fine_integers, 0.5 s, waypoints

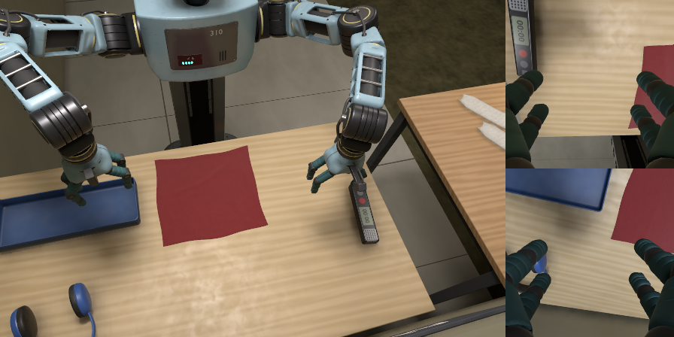R 498 -292 279, -1 0 -100, -20 98 0, 78, tips 19 -46 131, 19 48 132, -19 48 132, -19 -48 132. L 575 222 233, 0 0 -100, -6 -100 0, 85, tips 19 50 132, 19 -50 132, -19 -50 132, -19 50 132. Base. Camera 904 -123 964, -47 19 -86, 26 96 7
49755,-29242,27949,3108,-31187,25,7816,1857,-4605,13148,1857,4831,13159,-1857,4831,13159,-1857,-4833,13158,57497,22246,23271,31392,-888,-69,8465,1857,5050,13166,1857,-5035,13180,-1857,-5035,13179,-1857,5043,13176,0,0,0

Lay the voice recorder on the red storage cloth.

51353,-23985,19052,8401,-30304,-2,4352,1857,-3106,13051,1857,2841,13061,-1857,2841,13061,-1857,-2842,13061,59460,32460,16213,31358,-2171,-6,7962,1857,4800,13070,1857,-4838,13080,-1857,-4839,13079,-1857,4845,13076,3,0,0
